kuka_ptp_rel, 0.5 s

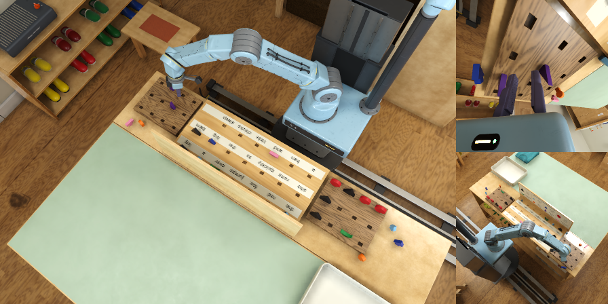R joints 52 46 -17 81 10 65 -53, 375 -520 60, 19 4 -98, 69 70 16, 24. Torso joints 391. Base. Camera 863 173 1342, -27 -26 -93, -57 82 -6

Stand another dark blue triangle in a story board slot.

PTP_REL {A1 2.98, A2 10.35, A3 -8.30, A4 -15.17, A5 -5.99, A6 9.61, A7 11.99}
